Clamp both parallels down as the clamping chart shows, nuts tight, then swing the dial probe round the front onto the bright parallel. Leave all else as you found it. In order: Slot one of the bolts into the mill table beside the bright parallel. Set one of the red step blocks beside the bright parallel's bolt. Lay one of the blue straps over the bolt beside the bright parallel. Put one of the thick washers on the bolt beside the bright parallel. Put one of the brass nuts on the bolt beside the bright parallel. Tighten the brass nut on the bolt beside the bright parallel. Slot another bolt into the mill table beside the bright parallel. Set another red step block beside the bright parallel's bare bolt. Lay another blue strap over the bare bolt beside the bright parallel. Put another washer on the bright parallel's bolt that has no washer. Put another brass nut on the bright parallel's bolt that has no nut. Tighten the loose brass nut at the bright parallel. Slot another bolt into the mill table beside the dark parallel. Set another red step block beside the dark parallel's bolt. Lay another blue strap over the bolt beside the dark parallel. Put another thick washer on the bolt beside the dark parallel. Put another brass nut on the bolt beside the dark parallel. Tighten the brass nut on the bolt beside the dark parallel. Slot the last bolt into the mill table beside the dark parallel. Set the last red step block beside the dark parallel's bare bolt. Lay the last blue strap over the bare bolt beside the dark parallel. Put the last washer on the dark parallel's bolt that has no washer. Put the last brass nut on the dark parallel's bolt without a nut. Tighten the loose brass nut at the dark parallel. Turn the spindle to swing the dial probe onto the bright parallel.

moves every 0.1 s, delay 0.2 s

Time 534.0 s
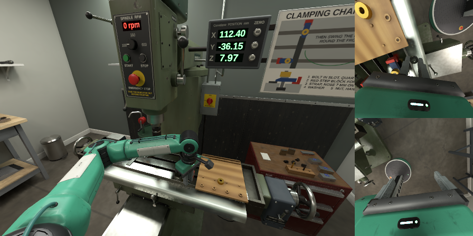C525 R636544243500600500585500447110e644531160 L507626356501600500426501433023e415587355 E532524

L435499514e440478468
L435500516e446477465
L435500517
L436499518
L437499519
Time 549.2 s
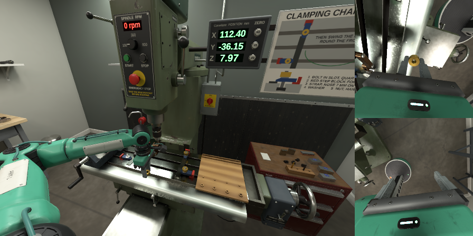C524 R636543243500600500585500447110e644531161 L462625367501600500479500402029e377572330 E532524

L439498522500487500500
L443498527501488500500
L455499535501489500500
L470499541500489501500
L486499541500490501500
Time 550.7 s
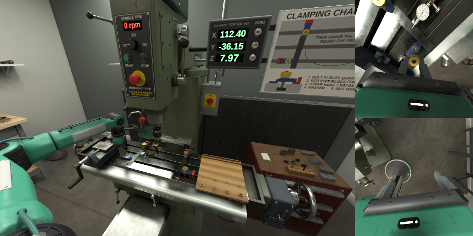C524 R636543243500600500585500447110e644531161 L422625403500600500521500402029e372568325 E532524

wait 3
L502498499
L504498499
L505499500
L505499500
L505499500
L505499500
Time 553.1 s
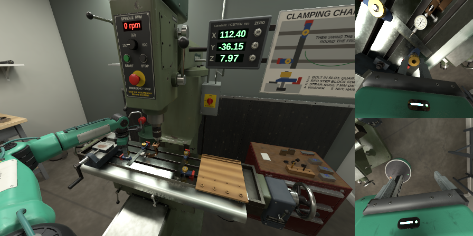C525 R636544243500600500585500447110e644531161 L427627404500600500521500402029e374570327 E532524

L501504499
L500503499
L500503499
hold
L500499499
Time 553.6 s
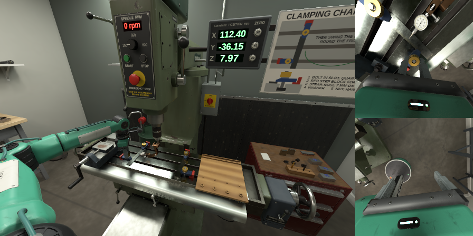C524 R636544243500600500585500447110e644531161 L427630404500600500521500402029e375570328 E532524

hold
hold
hold
hold
hold
L500499499500524500500
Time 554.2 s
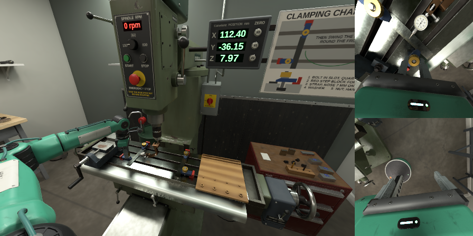C524 R636544243500600500585500447110e644531161 L427630404500600500521500402029e375570328 E532524

L500499499500548500500
L501499499500556500500
L501499499500557500500
L501499499500558500500
L501499499500558500500
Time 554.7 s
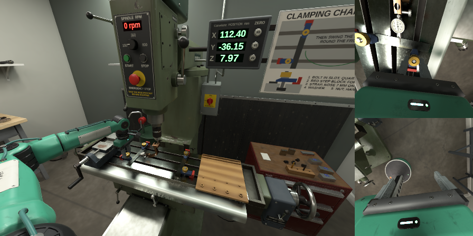C525 R636544243500600500585500447110e644531160 L427630404500600500455500410029e375570328 E532524

L502499498500557500500
L502499498500558501500
L502499498499557501500
L501499498499557500500
L501499497499558500500
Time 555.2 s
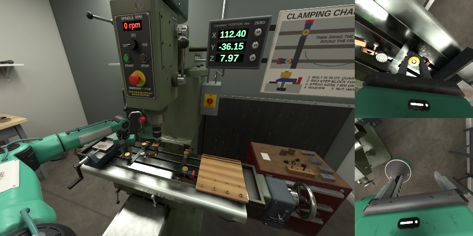C525 R636544243500600500585500447110e645531160 L428630405500600501400500498029e375571328 E532524

L501499497500558500500
L501499497500558500500
L500499497500557500500
L500499497500557500500e501498502
L500499498500558500500
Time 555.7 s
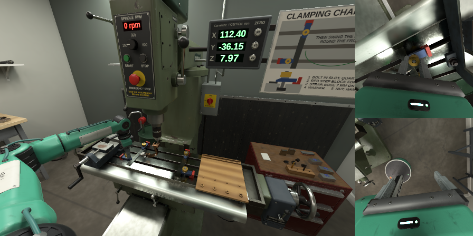C525 R636544243500600500585500447110e644531160 L429630404500600500451500587029e375571328 E532524

L500499498500558501500
L500499498500557501500
L500499498500557500500
L499499498500557500500
L499499498500557500500
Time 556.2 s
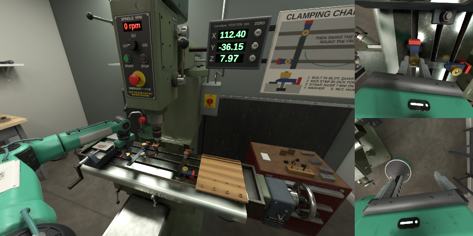C525 R636544243500600500585500447110e644531160 L429630404500600500554500584029e375571328 E532524

L499499499500557500500
L499499499500558500500
L500499499500554500510
L500499500500533500508
L501499500500508499500
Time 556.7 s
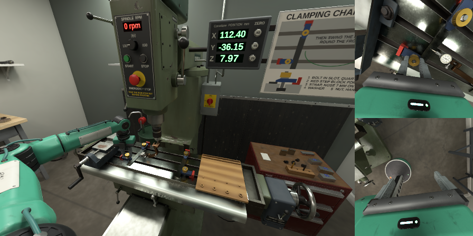C524 R636544243500600500585500447110e645531161 L428630404500600500599500483033e375571328 E532524

L500499500500478499500
L499499499500455500500
L500499499500445500500e500499501
L500499499501444500500
L500498499501444500500
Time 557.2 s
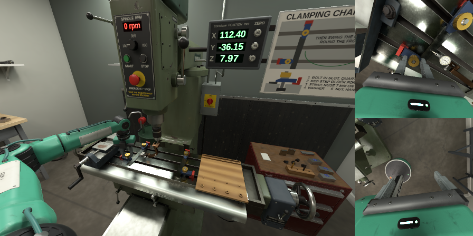C524 R636544243500600500585500447110e644531161 L428630404500600499596500528037e375571328 E532524

L500499499500444500500
L500499499499444500500
L500499499500444500500
L500499499500443500500
L499499499500444499500
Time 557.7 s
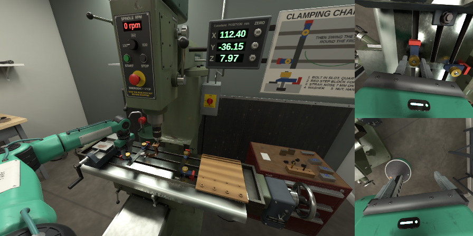C524 R636544243500600500585500447110e644531161 L428630404500600500533500594037e375571328 E532524

L499499499500444499500
L500499498500444500500
L500499498500443500500e501499502
L500499499500444500500
L500498499500444500500
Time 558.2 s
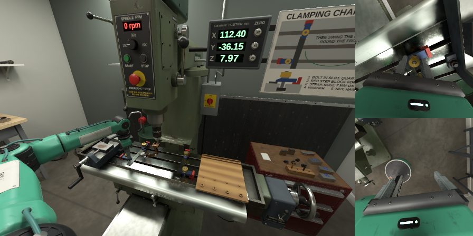C525 R636544243500600500585500447110e644531161 L428630404500600500426500567037e375571328 E532524

L500499499500444500500
L500499499500444500500
L500499499500444499500
L500499499500444499500
L499499499500444500500
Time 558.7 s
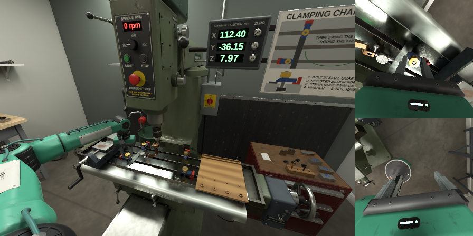C525 R636544243500600500585500447110e644531160 L428630404500600500405500468037e375571328 E532524

L500499499500444500500
L500499499500444500500
L500499499500444500500e500498501
L500499499501444500500
L500498499501444500500
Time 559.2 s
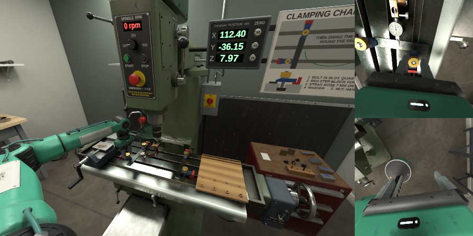C525 R636544243500600500585500447110e644531161 L428630404500600499471499404037e375572328 E532524

L499499498500447500500
L500499499500467500500
L500499499
hold
hold
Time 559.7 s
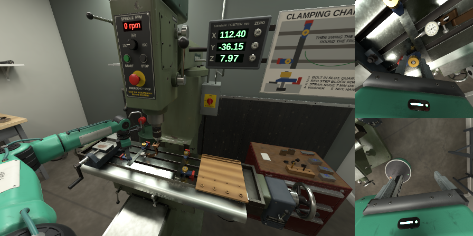C524 R636544243500600500585500447110e644531161 L428630404500600500550500414037e375571328 E532524

hold
hold
L501499498
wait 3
L500499499500500500463
hold
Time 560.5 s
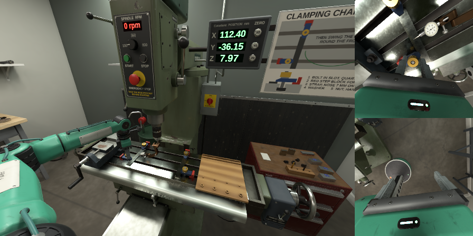C524 R636544243500600500585500447110e644531161 L429630404500600500550500413037e375571328 E532524

hold
hold
L500499499500512499500
L499499499500535499500
L499499500501551500500
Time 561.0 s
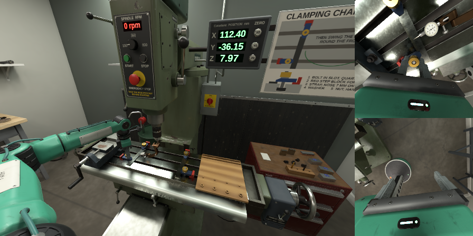C524 R636544243500600500585500447110e644531161 L429630404500600500544500410029e375571328 E532524

L500499500501555500500
L500499500501556500500
L500499500501556500500
L500499500501557500500
L500499500501556500500
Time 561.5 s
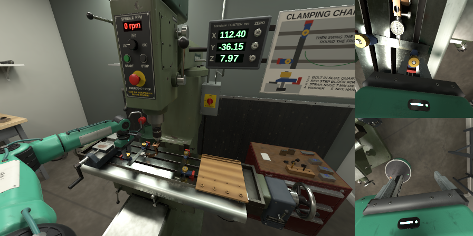C524 R636544243500600500585500447110e644531161 L428630404500600500456500410029e375571328 E532524

L501499500501556500500
L501499500500556499500
L501499500500556499500e500498501
L501499499501556500500
L501499499501557500500
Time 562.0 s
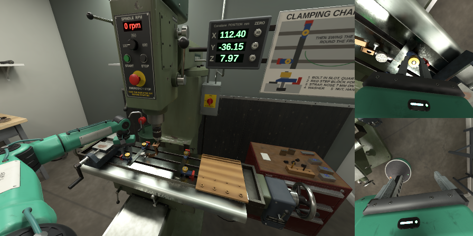C524 R636544244500600500585500447110e645531161 L428630404500600499400500494029e375572328 E532524

L500499499501557500500
L500499499500556499500
L500499499500556500500
L500499499501556500500
L500499498501556500500
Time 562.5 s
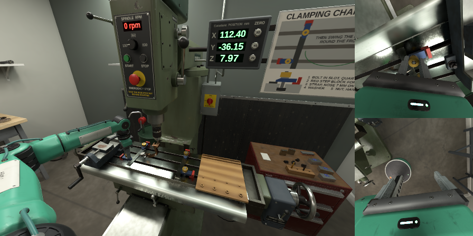C524 R636544243500600500585500447110e644531161 L428630404501600500446501584029e375571328 E532524

L500499498500556500500
L500499499500557501500
L500499499500556501500
L500499498500556500500
L499499498500556500500
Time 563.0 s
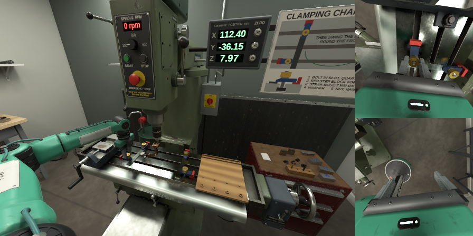C525 R636544243500600500585500447110e644531160 L429630404501600500548500588029e375571328 E532524

L499499498500557501500
L499499498500556501500e501499502
L499499499500556501500
L499499499500544500510
L499499499500521500508
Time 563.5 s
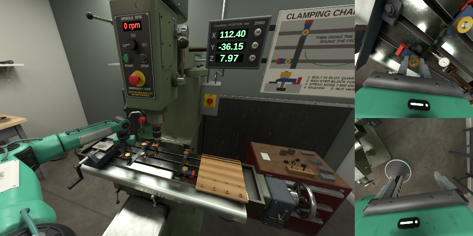C525 R636544243500600500585500447110e644531160 L428630404501600500600499502029e375571328 E532524

hold
hold
L500499499500488500500
L500499499500465500500
L500499498500449500500
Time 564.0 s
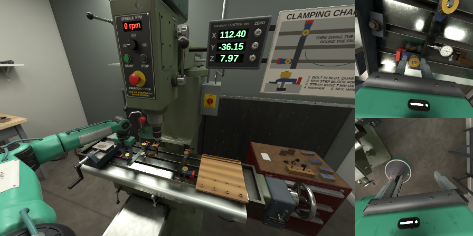C525 R636544243500600500585500447110e644531160 L428630404501600500598499480037e375571328 E532524

L500499498500445500500
L500499499500444500500
L500499499500443500500
L500499499500444500500
L500499499500444500500
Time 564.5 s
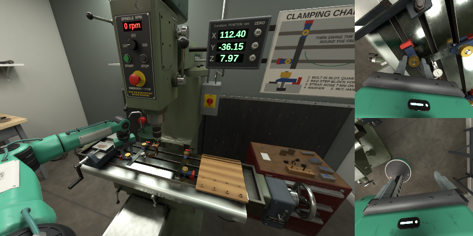C524 R636544243500600500585500447110e644531161 L428630404500600500569500572037e375571328 E532524

L500499499500444499500
L500498499500443499500e500498501
L499498499499444500500
L500498499499444500500
L500500499500443500500
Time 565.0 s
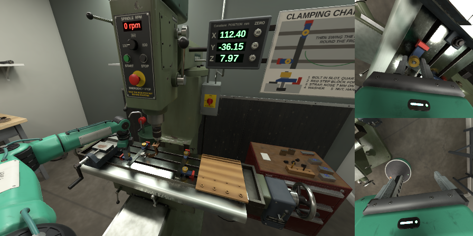C525 R636544243500600500585500447110e644531161 L428630404501600500481500598037e375571328 E532524

L500499499500444500500
L500499498500444499500
L500499498500444499500
L499499499500444500500
L500499499500444500500
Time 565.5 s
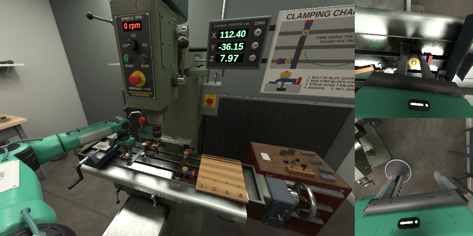C525 R636544243500600500585500447110e644531160 L428630404501600500405501531037e375571328 E532524

L500499499500444500500
L500499499500443499500
L500499499500443499500
L500499499500444500500e501498503
L500499499500444500500
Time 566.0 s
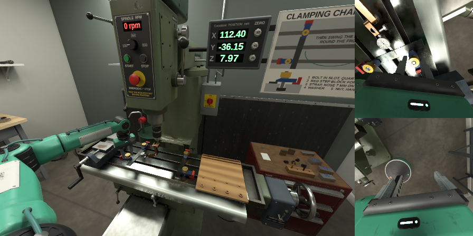C525 R636544243500600500585500447110e644531161 L428630404501600500434501425037e375571328 E532524

L500498499500444499500
L499499498500443499500
L499499499500444500500
L500499499500457500500
L501499499500479500500
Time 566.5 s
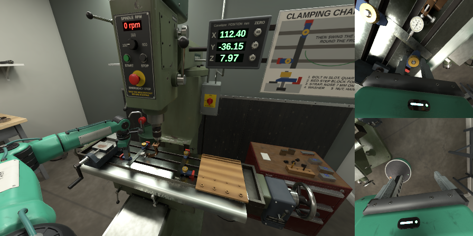C524 R636544243500600500585500447110e644531161 L428630404500600500534500406037e375570328 E532524

hold
hold
hold
L499499499500501500463
hold
hold
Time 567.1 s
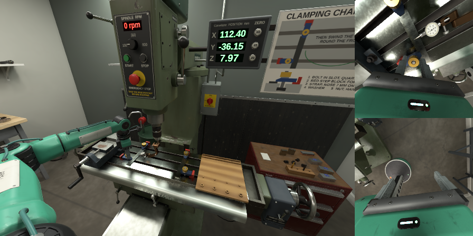C524 R636544243500600500585500447110e644531161 L428630404500600500550500414037e375571328 E532524

hold
L500499499500512500500
L499499499500535500500
L499499499500551500500
L499499499500556500500
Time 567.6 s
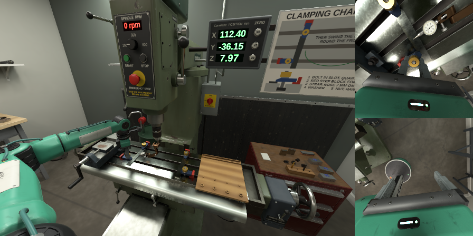C524 R636544243500600500585500447110e644531161 L428630404500600500528500404028e375571328 E532524

L500499499500556500500
L500499499501556501500
L500499499501557501500
L499499499500557500500
L499499499500556500500
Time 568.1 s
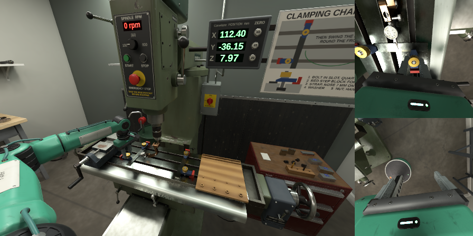C524 R636544243500600500585500447110e644531161 L428630404500600500438500421028e375571328 E532524

L499499499500556500500
L500499499501557501500
L500499499501557501500e500497501
L500499499500556500500
L499499499500556500500
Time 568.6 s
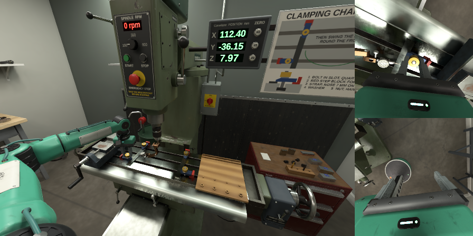C525 R636544243500600500585500447110e644531161 L428630404500600500401500516028e375571328 E532524

L500499499501557500500
L500499499501556500500
L500499499501556501500
L500499499501556501500
L499499499500556500500
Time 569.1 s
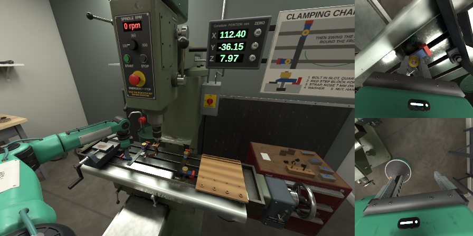C524 R636544243500600500585500447110e644531161 L428631404501600500466500594028e375571328 E532524

L499499499500556500500
L500499499501556500500
L500499499501556500500
L500499499500557500500
L500499499500557500500
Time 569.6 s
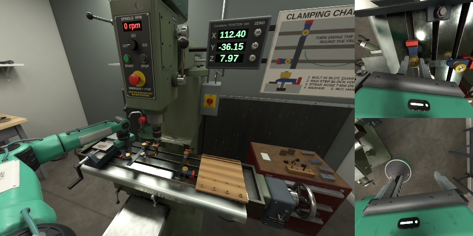C524 R636544243500600500585500447110e644531160 L428631404500600500565500576028e375571328 E532524

L500499499501556500500
L500499499501556500500
L500499499500544500510
L500499499500522500509
hold
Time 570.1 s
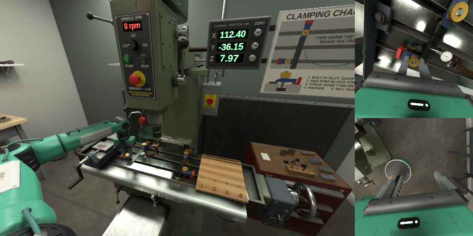C524 R636544243500600500585500447110e644531161 L428631404500600500598500482030e375571328 E532524

hold
L499499499500487500500
L499499499500464500500
L500499499500449500500e500497502
L500499499500445500500
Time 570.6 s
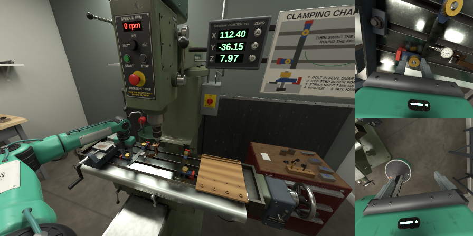C524 R636544243500600500585500447110e644531161 L428631404500600500600500496037e375571328 E532524

L500498499500444500500
L500499498500443500500
L500499499500443500500
L500499499500444500500
L500499499500444500500
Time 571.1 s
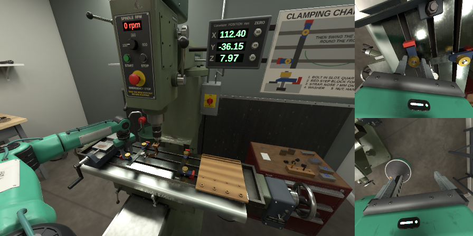C525 R636544243500600500585500447110e644531161 L428630404500600500561500579037e375570328 E532524

L500499498500444500500
L500499498500444499500
L500499499500444499500
L500499499500444500500
L500499499500444500500
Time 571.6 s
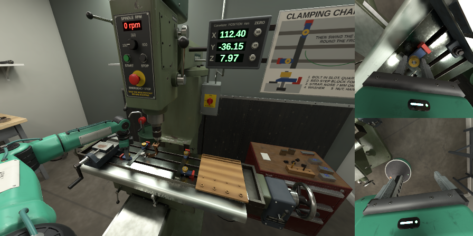C524 R636544243500600500585500447110e644531161 L428630404501600500452500587037e375571328 E532524

L500499499500444500500
L499499499500444500500
L500499499500444499500
L500499499500444499500
L499499499500444500500
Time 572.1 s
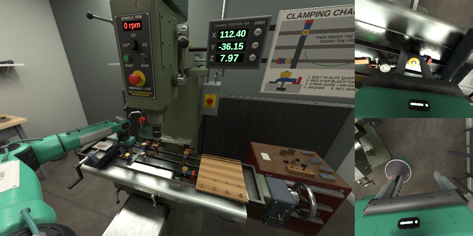C525 R636544243500600500585500447110e644531161 L428631404500600500401500511037e375571328 E532524

L500499499500444500500e501498502
L500498499500444499500
L500498499500444499500
L500500498500443500500
L500499499500443500500
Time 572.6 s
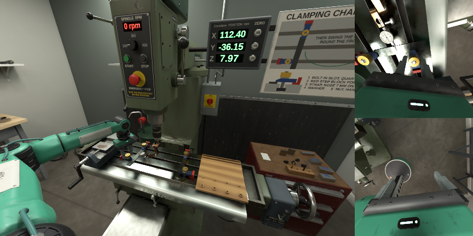C525 R636544243500600500585500447110e644531160 L428631404500600500441500419037e375571328 E532524

L500499499500444500500
L500499499500444500500
L500499499500457500500
L499499499500479499500
hold
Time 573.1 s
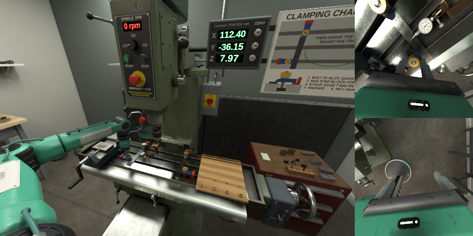C525 R636544243500600500585500447110e644531160 L428631404500600500541500409037e375571328 E532524

hold
hold
L500498499500500501463
hold
hold
L500499499
